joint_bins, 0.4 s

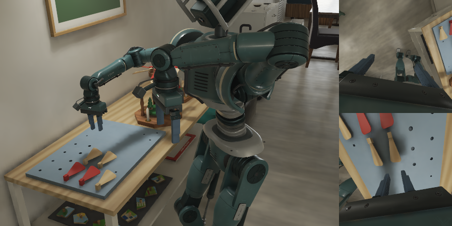R joints 60 60 -73 95 -103 83 -11, 452 -336 908, -3 2 -100, 70 -71 -3, 31. L joints -17 127 33 127 -55 77 -131, 328 256 1158, 0 0 -100, 0 -100 0, 110. Torso joints 464. Base. Camera 623 1067 1613, -32 -85 -42, -93 36 -3

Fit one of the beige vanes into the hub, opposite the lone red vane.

133 65 122 62 115 123 123 72 128 128 128 128 128 128 128 255 128 128 128 128
